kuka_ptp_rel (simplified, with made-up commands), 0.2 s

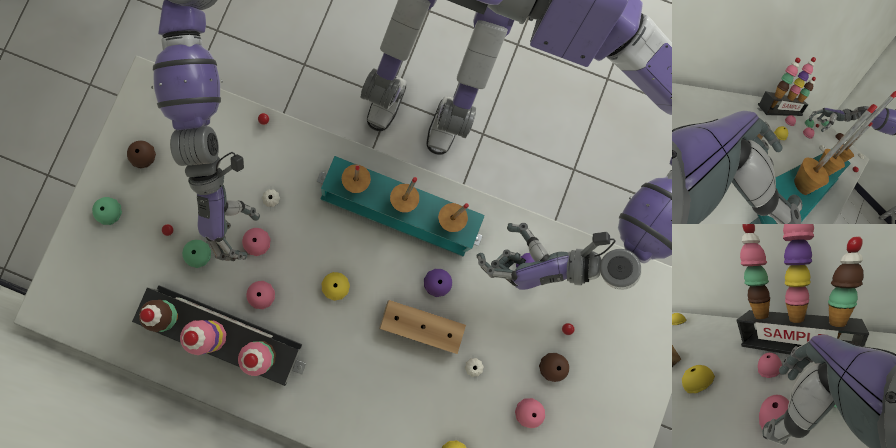R joints 89 59 -77 87 90 -28 29, 602 -218 816, 0 57 -82, 100 0 0, 66, tips 15 6 124, 24 87 126, 7 87 126, -10 40 66. L joints 56 72 -40 92 144 -58 -18, 446 234 894, -37 -80 -47, -91 41 1, 42, tips 14 -8 118, 15 -87 120, 7 -44 74, -10 -40 66. Torso joints 373. Base. Camera 695 16 2256, -12 -5 -99, -37 93 0

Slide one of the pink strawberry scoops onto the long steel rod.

R: PTP_REL {A1 0.00, A2 0.03, A3 0.00, A4 0.05, A5 -0.03, A6 0.01, A7 0.04}
R: GRIP(66.0)
L: PTP_REL {A1 -3.21, A2 3.67, A3 0.86, A4 -0.18, A5 -2.07, A6 3.39, A7 -4.27}
L: GRIP(43.8)
L: SET_index({index_x 0.1, index_y -1.0, index_z 0.6})
